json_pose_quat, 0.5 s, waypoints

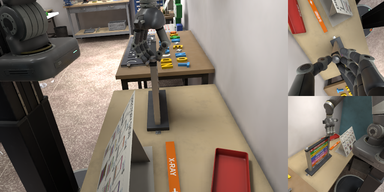R 477 105 343, 0 0 -100, -94 34 0, 25, tips 0 -25 175, 30 20 177, 0 23 179, -30 20 178. Base. Camera 610 -715 623, -19 86 -48, 98 17 -9
{"arm": {"position": [0.477, 0.105, 0.343], "rotation": [0.001, -0.573, 0.819, -0.002], "gripper": 0.025, "thumb": [0.000, -0.025, 0.175], "index": [0.030, 0.020, 0.177], "middle": [0.000, 0.023, 0.179], "ring": [-0.030, 0.020, 0.178]}, "base": [0.000, 0.000, 0.000]}

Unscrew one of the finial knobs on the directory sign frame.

{"arm": {"position": [0.477, 0.106, 0.342], "rotation": [0.001, -0.591, 0.807, -0.002], "gripper": 0.039, "thumb": [0.000, -0.032, 0.176], "index": [0.030, 0.028, 0.177], "middle": [0.000, 0.030, 0.178], "ring": [-0.030, 0.028, 0.178]}}
